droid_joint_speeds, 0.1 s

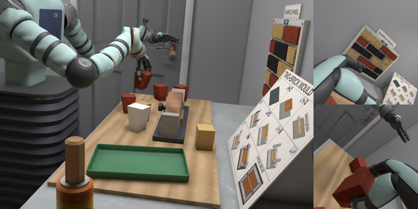R joints 59 21 -49 102 76 -77 25, 434 99 1011, 11 13 -99, 29 94 16, 45, tips 13 10 105, 18 67 105, 4 68 105. L joints 13 41 20 107 110 -62 67, 497 313 1151, 25 -97 -7, -97 -25 4, 81, tips 13 10 103, 18 -89 104, 3 -89 105. Torso joints 304. Base. Camera 649 -1187 1268, -11 95 -27, 99 14 6

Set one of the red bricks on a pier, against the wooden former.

[-0.02, 0.34, 0.22, 0.06, 0.24, -0.10, 0.47, 0.63, 0.000, 0.045, -0.010, 0.006, -0.030, 0.000, -0.001, -0.010, -0.008, 0.00, 0.00, 0.00, 0.00, 0.00, 0.00, 0.00, 0.00, 0.000, 0.000, 0.000, 0.000, 0.000, 0.000, 0.000, 0.000, 0.000, 0.000, 0.000, 0.000, 0.00]
